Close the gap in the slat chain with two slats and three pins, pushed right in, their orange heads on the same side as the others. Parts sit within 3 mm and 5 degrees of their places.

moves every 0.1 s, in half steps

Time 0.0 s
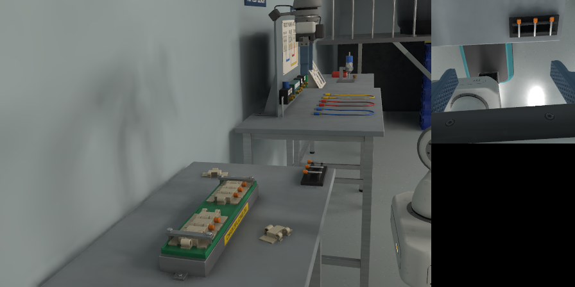C515 R562536559500600500529500596110e628472493

R500500500500500500460
R490510506500506500460
R475524515500514500460
R453544528500528500460
R435562540500538500461
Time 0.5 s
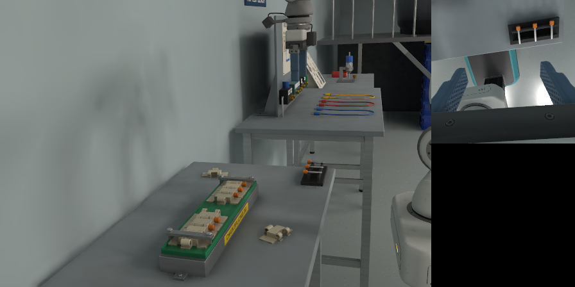C515 R555542563500600500542500591081e624472497

R422576547500546500500
R414580552500550500500
R414582552501552503500
R414584552501552503500
R414584552502552501500
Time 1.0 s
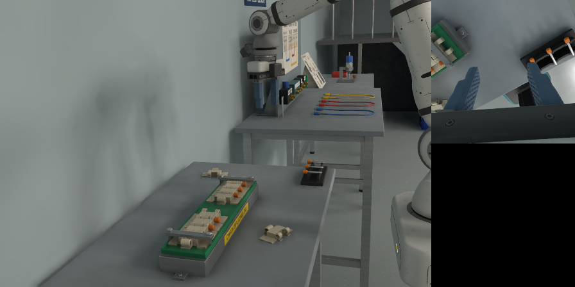C515 R534563575500600499577500564056e603478515

R411584552502552501500
R411584552501552503500
R413584553501552503500
R416584553502552501500
R417586551502550501500
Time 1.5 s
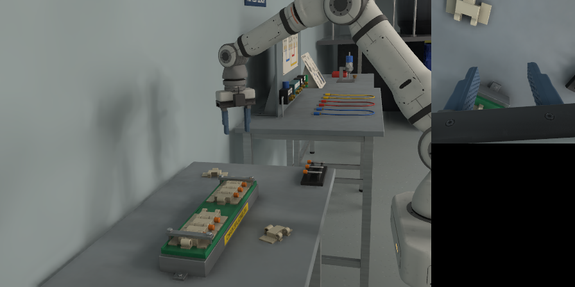C515 R512585589501600500597499523056e581493531

R423584545501546503500
R432580541501540503500
R443576534502534501500
R453576528502528501500
R467568520502520501500
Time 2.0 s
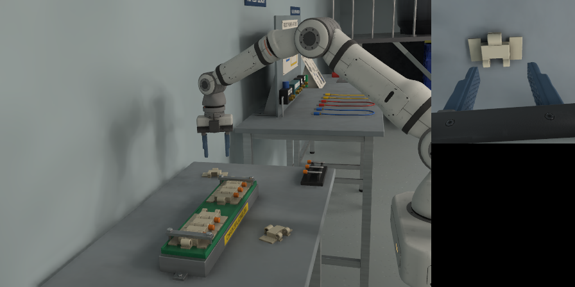C515 R497605597501600500600499492056e566512542

R483554513499510502500
R493532505501504503500
hold
hold
R500498500500500500500
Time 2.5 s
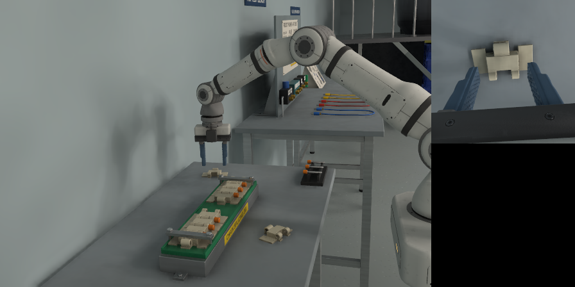C515 R495611598500600500599500489056e563517544

R502500501
hold
hold
R499516502500500500495
R499532502
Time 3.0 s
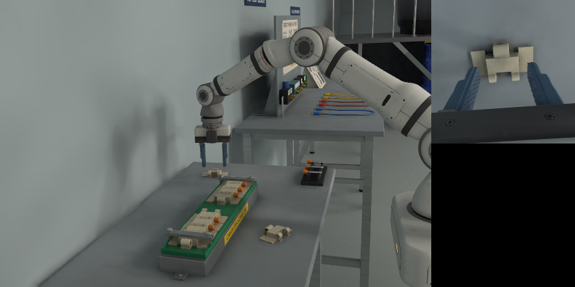C515 R495613599500600500599500489052e563517545

R499538502
R501528503
R502516501
R500508500500500500460
R500502500500500500460
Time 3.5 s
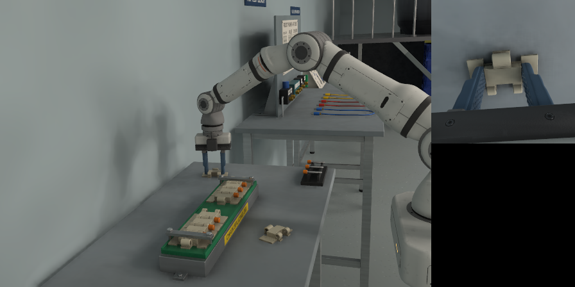C515 R495619599500600500599500489041e561520546

R500500500500500500460
R500500500500500500490
R501496498500498500490
R500472496500498500490
R501440491500492500500
R500410468500472500500
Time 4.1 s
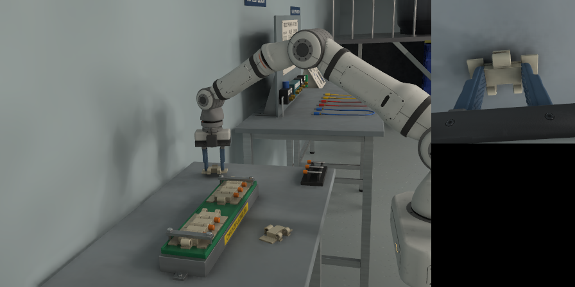C515 R495613598500600500600500491041e562517545

R503402439500446500500
R504420410500420500500
R504448391501402498500
R503476384499394497500
R503490381499394497500
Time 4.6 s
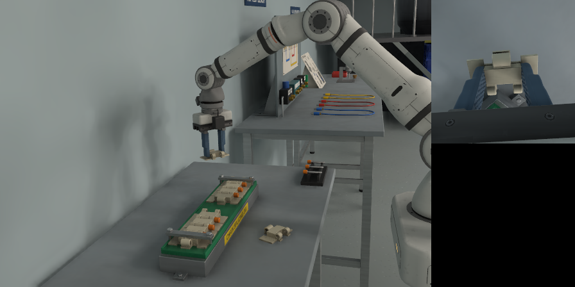C515 R496596576500600501581500558041e569501530

R504498382498394499500
R503498381500392500500
R504500382500392500500
R504500382500392500500
R504500382498394499500
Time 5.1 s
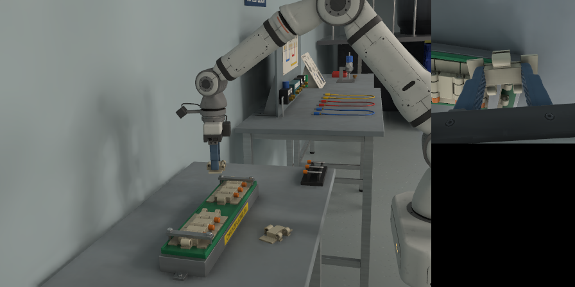C515 R497596546500600501500499600041e573492515

R503500381498394499500
R503500381500392500500
R503504384500394500500
R503506393500402500500
R502514406498414499500
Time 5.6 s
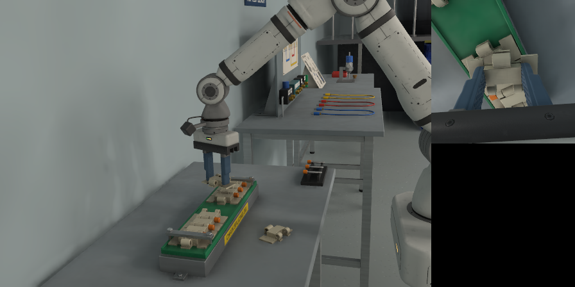C515 R498597516500600501420499560041e575488502

R502520434498440499500
R502524462500466500500
R502516485500486500500
hold
hold
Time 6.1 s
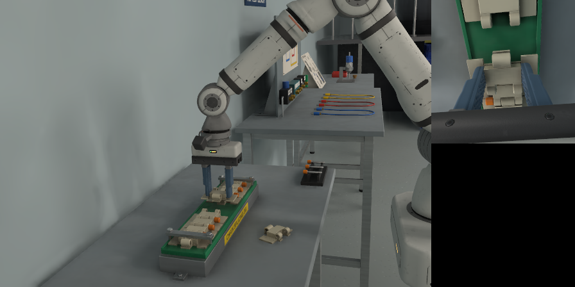C515 R498601506500600500405500533041e574488498

R499500502500500500500
hold
R499504502
R497506501
R497508501
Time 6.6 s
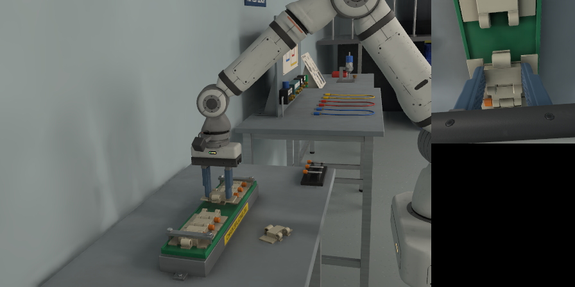C515 R498602506500600500405500533041e573489498

R498506499
R500506500
R502504501
hold
R500500500
hold
